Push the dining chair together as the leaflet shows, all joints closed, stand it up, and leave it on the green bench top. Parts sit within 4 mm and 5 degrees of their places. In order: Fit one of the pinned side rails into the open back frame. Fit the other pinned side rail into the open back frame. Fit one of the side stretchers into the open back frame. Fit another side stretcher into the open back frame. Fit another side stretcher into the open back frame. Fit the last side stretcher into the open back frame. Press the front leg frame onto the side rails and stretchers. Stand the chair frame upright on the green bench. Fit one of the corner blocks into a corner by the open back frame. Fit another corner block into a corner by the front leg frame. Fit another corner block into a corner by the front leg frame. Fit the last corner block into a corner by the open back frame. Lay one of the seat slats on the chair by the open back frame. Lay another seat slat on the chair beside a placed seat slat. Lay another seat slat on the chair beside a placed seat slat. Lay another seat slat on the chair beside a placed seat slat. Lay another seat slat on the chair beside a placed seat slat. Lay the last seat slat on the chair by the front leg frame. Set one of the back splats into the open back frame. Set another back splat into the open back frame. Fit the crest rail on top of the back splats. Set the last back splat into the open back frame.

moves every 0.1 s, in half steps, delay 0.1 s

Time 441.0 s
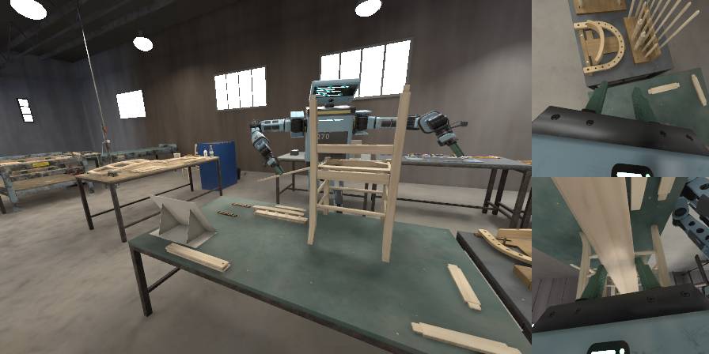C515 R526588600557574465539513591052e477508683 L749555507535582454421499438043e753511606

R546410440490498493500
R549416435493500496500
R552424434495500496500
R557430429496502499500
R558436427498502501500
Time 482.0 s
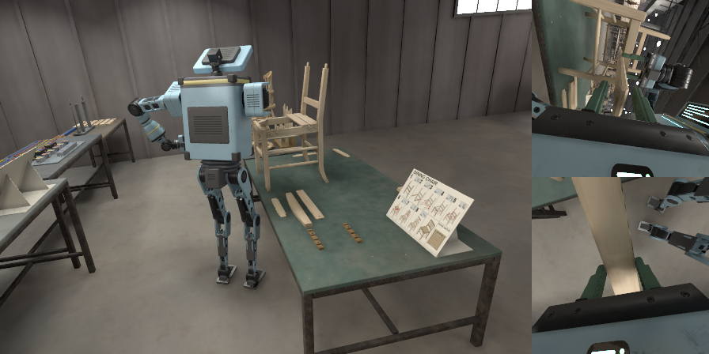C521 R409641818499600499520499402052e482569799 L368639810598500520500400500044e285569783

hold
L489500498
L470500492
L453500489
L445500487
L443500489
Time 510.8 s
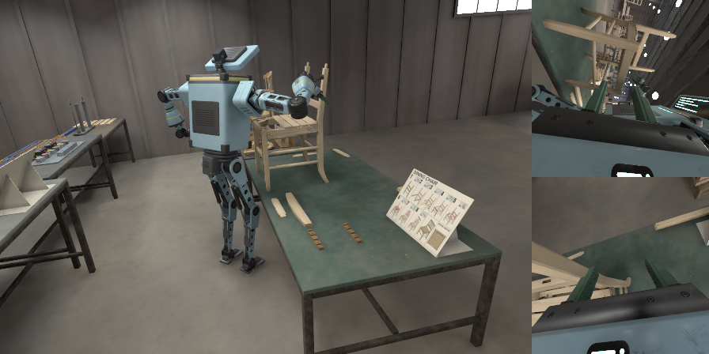C521 R589584773566571525523512403083e532575691 L372638877599500485500400500044e306563874

R580562461479504498500
R574572480483506500500e511488512
R568576496491506501500
R558576513496504501500
R546578524
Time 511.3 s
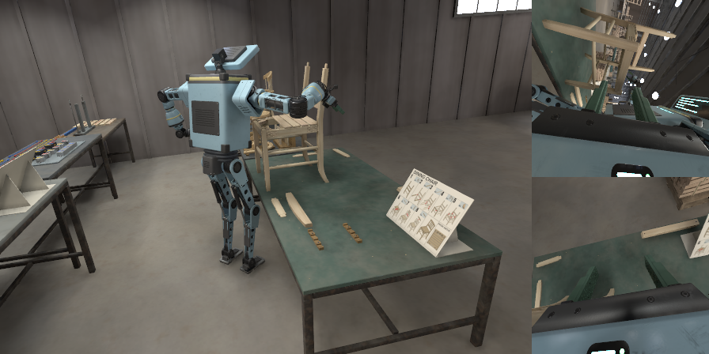C521 R608603768567573513520500402083e535571693 L372639877599500485500400500044e306563874

R534572535
R526562538
R513536525
R502514510
R498502501
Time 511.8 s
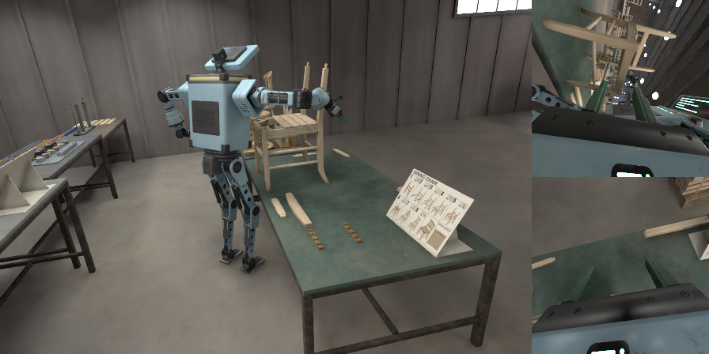C521 R614615774567573513520500402083e541564700 L372639877599500485500400500044e306563874

hold
hold
B498500501
B495499503
B491499505
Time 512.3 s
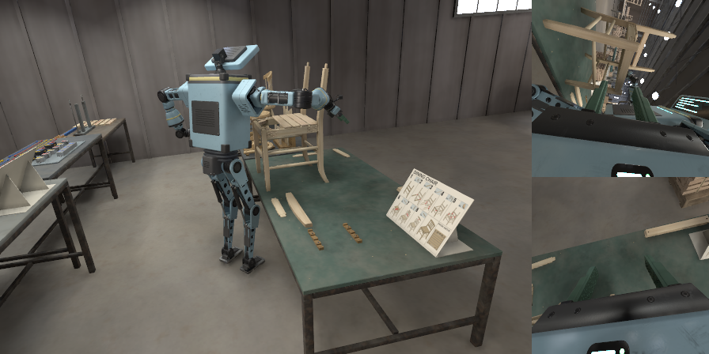C521 R614616774567573513520500402083e541564699 L372639876599500486500400500044e305563873

B486499507
B482499510
B479498512
B476497514
B472497515
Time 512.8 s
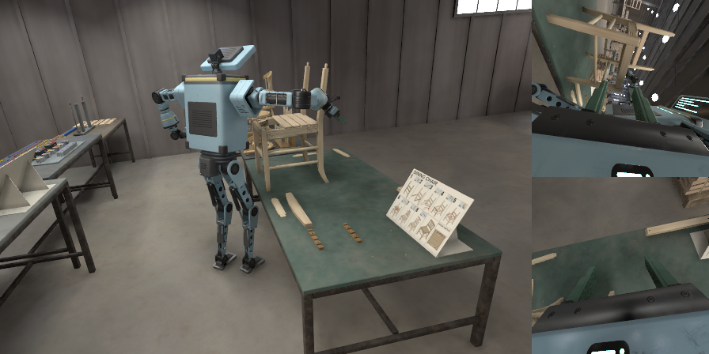C521 R608615773566573516524500403083e539564696 L363639866599500490500400500044e296563860

B468497517
B464496519
B461496522
B458495523
B455495525
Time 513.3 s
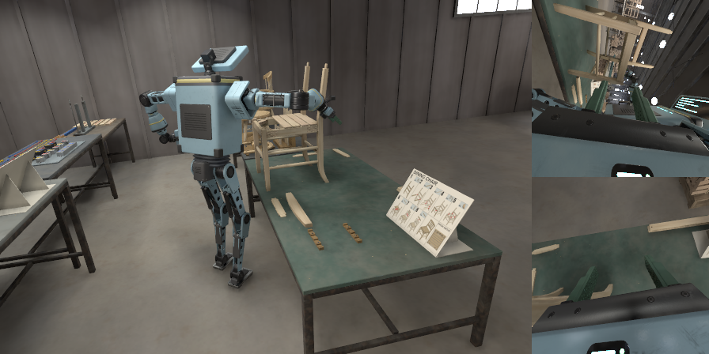C521 R599615770565573521531500405083e535564688 L347639844600500497500400500044e281563834

B452495527
B449494529
B445493530
B443493531
B440493533
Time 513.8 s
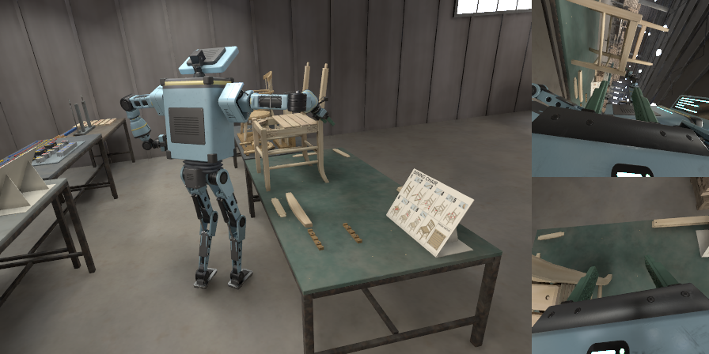C521 R585616765562573528541500409083e531564676 L327639811600500508500400500044e263563794

B439493534
B436493536
B434492536
B432492537
B431491538
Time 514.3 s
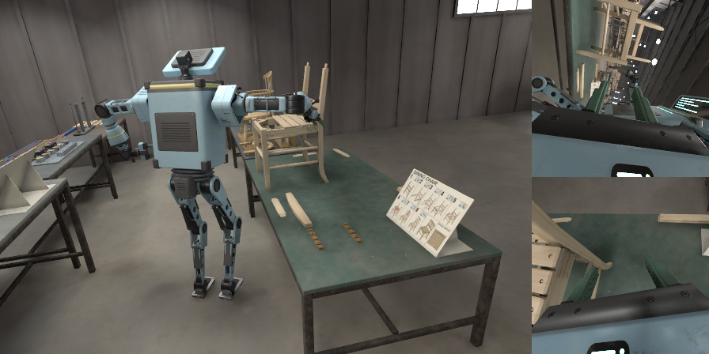C521 R569615756558573536553500415083e527564661 L307639768598500521500400500044e246563742

B429491540
B427491541
B427491541
B426491541
B425490542
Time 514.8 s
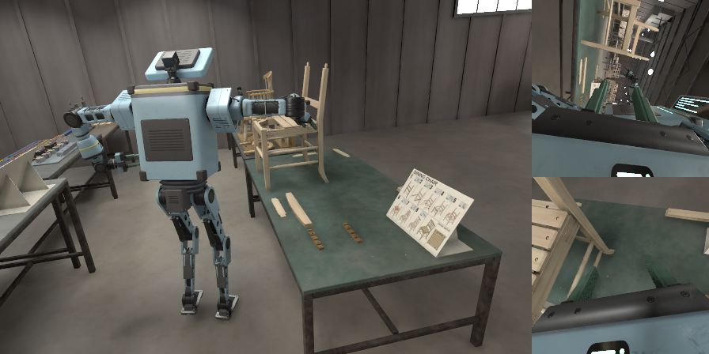C521 R553615744552573544565500424083e526564644 L292639716593500536500400500044e235563681

B424490542
B423490542
B423491542
B424491542
B423490543
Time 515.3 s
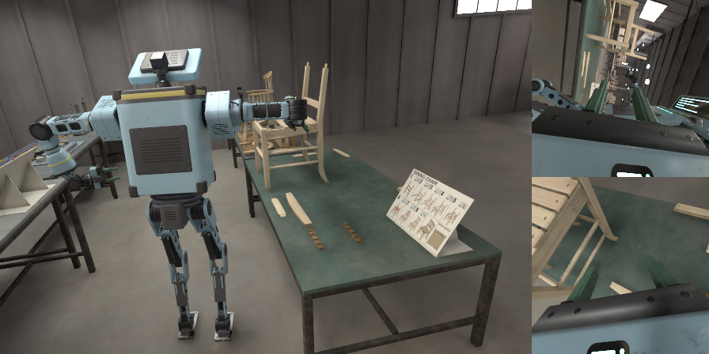C521 R538615729544573552576500435083e527564625 L285639660587500550500400500044e234563616

B425490542
B425490542
B426491541
B427491540
B427491540
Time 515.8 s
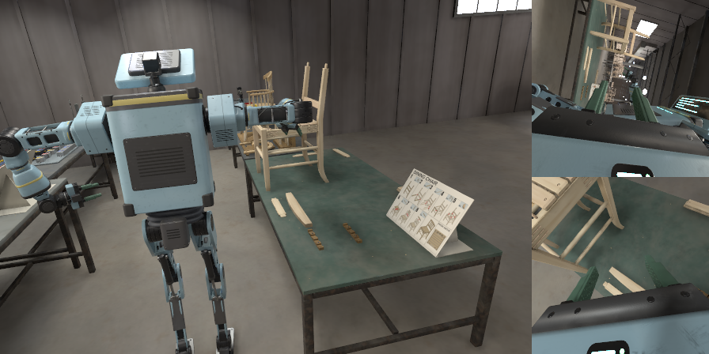C521 R526615712536573558585500448083e531564608 L287639605578500563500400500044e243563554

B429491539
B431492538
B433492537
B435492537
B437492535
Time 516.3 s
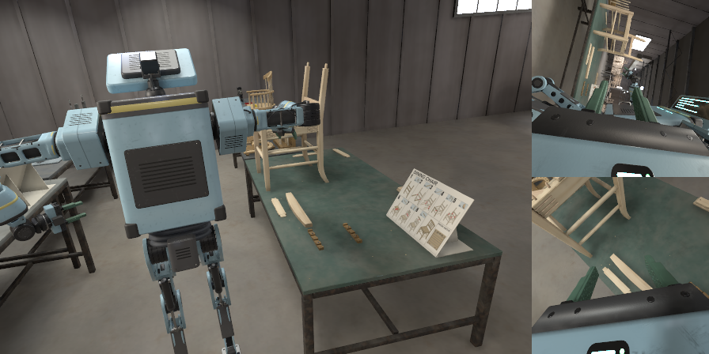C521 R517615695527573563592500461083e537564593 L296639554568500573500400500044e260563498

B439493534
B441493533
B443493532
B446494529
B449495528
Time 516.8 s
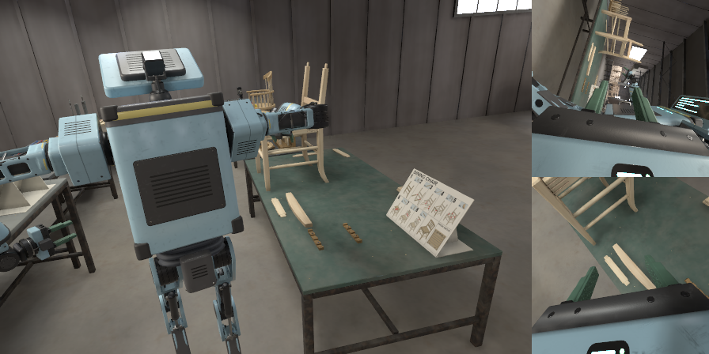C521 R512615680519573566596500472083e544564581 L309639513559500581500400500044e281563453

B453495526
B456495525
B458495523
B461496521
B465496519
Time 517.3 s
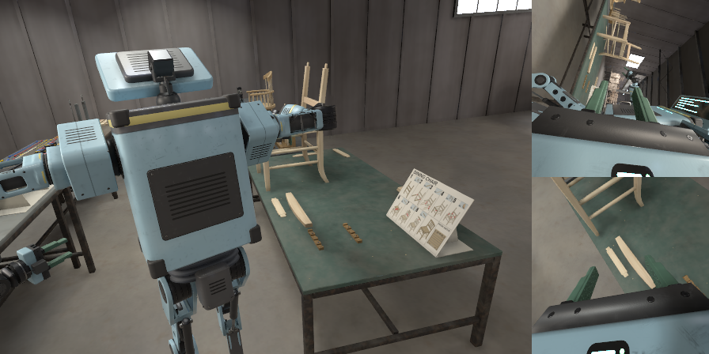C521 R509615668513573567598500481083e550564572 L322639484551500586500400500044e299563421

B469497517
B473497515
B477498513
B480498511
B483498509
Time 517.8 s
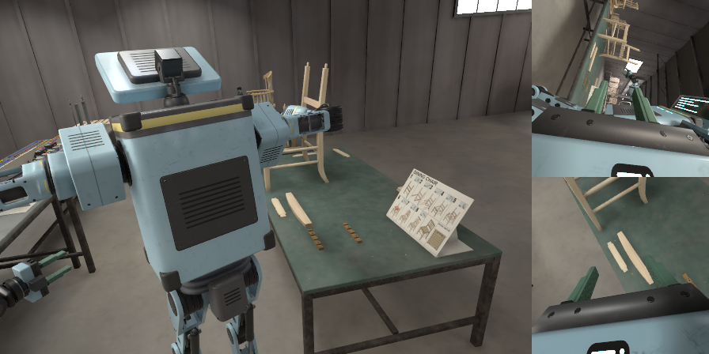C521 R508615661510573568599500486083e554564568 L331639467546500589500400500044e312563403

B487499507
B492499505
B496500503
B497500502
B496499503
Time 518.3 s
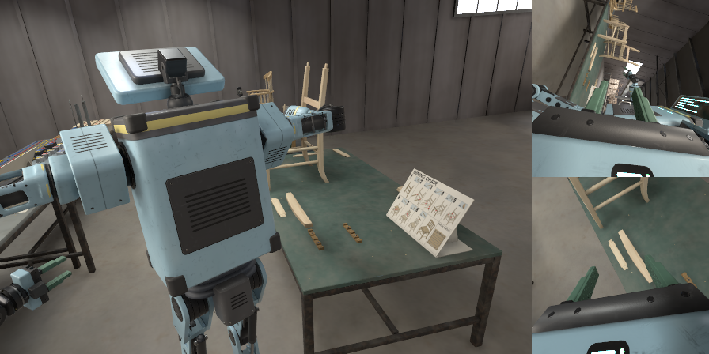C521 R507616659508573568599500488083e555564566 L334639462545500589500400500044e316563397

B491496506
B485494511
B480492515
B475490518
B470488522
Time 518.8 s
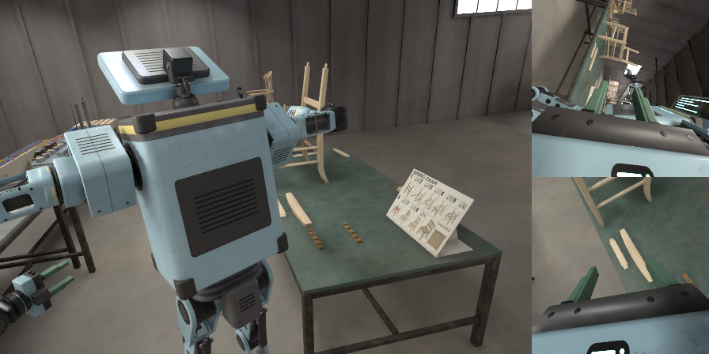C521 R507616657506573568600500492083e559564566 L343639452541500591500400500044e327563387

B466486526
B462484529
B457482532
B454480534
B450478537
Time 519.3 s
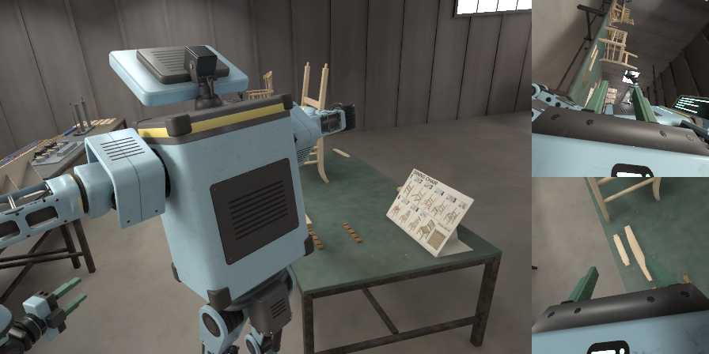C521 R506615651498573568600499503083e568564567 L366639430530500595500400500044e358563363

B447477540
B444476543
B441474545
B438473546
B436472548
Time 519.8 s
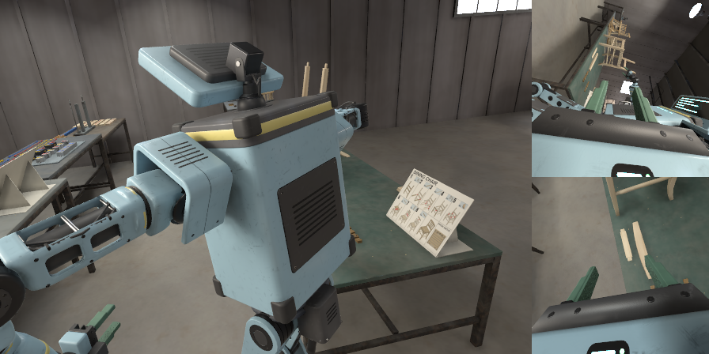C521 R507615643487573567598500519083e581564570 L404639402515500599500400500044e406563335

B435471550
B434471550
B432470551
B431470552
B432470552
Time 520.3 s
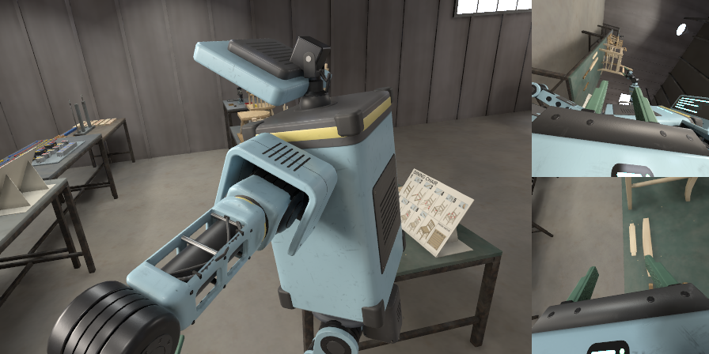C521 R509615634475573563593500538083e596564576 L453639377496500600500400500044e468563313

B431469552
B432470551
B433470551
B434471551
B436472549
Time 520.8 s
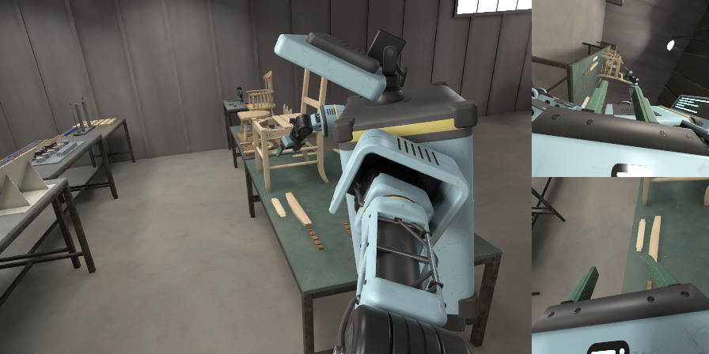C521 R513615625463573557584500555083e609564585 L508639363476500597500400500044e535563302

B438473546
B440474545
B443475544
B446476542
B448478539
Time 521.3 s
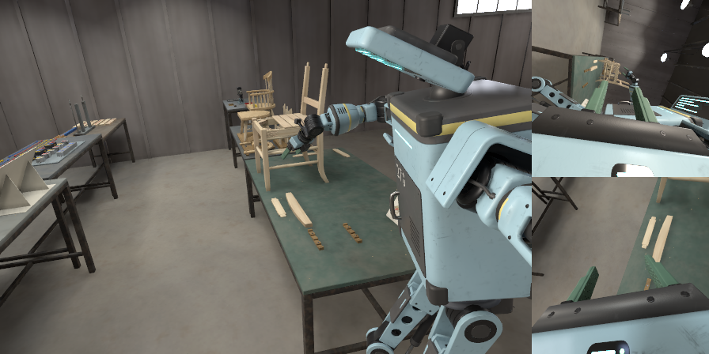C521 R517615618454573550573500568083e619564595 L556639359461500592500400500044e593563303

B452480536
B456481533
B460483530
B464485527
B469487523
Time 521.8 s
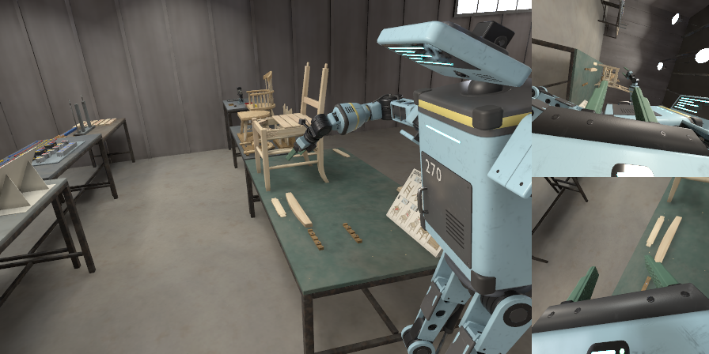C521 R521615614448573544565500576083e625564603 L591638361450500586500400500044e634563310

B474489520
B479492516
B483494512
B488496508
B494497505
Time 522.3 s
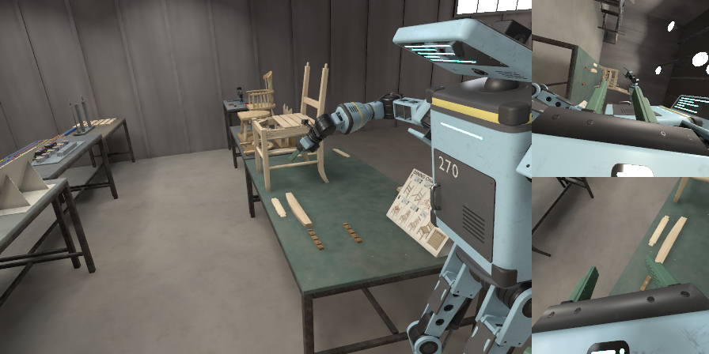C521 R523615612446573541560500580083e627564607 L607639363445500584500400500044e653563315

B497498500
B496496493
B493492485
B488486477
B482481469
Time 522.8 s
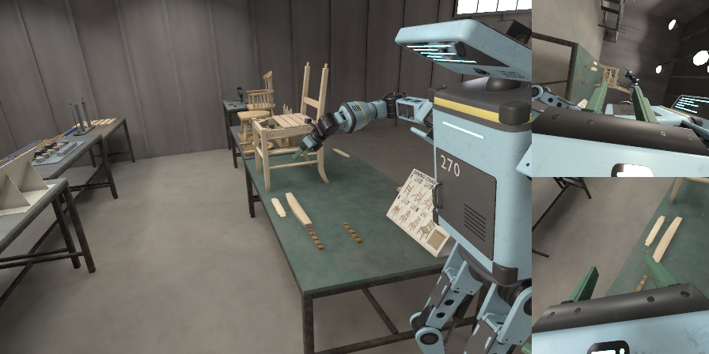C521 R531615620447573543563499578083e636564611 L606639368448500586500400500044e651563319

B478477462
B475474455
B472471450
B469469445
B467467442
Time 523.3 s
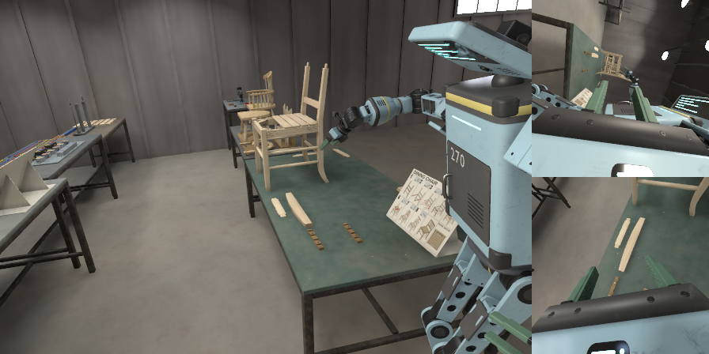C521 R573616652455573552575500566083e675564625 L604639391464500593500400500044e640563334

B465465439
B465465438
B464465437
B465465438
B467466441
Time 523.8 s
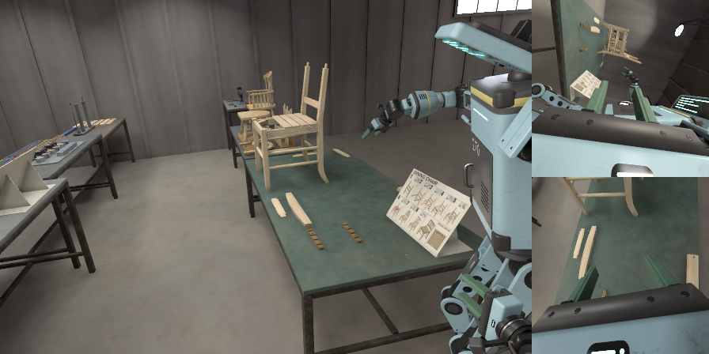C521 R638616682468573560588500547083e731564633 L608639421486500599500400500044e629563358

B469468444
B471471448
B474473453
B478477460
B481480466
